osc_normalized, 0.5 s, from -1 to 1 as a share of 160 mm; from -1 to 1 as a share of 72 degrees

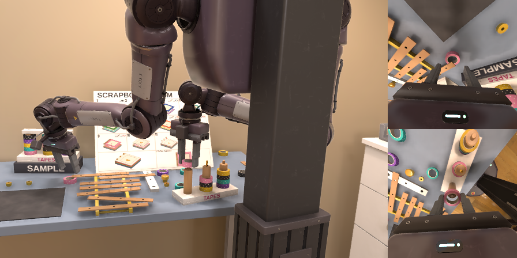R 287 40 122, 0 0 -100, -88 -48 0, 40. L 542 355 53, 21 -27 -94, 79 61 0, 56. Base. Camera -691 471 472, 89 -40 -23, -41 -91 4

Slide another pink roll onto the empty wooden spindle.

[-0.001, 0.000, -0.300, 0.004, -0.006, 0.000, 0.35, -0.003, -0.007, -0.141, -0.001, 0.001, 0.007, -0.03, 0.000, 0.000, 0.000]
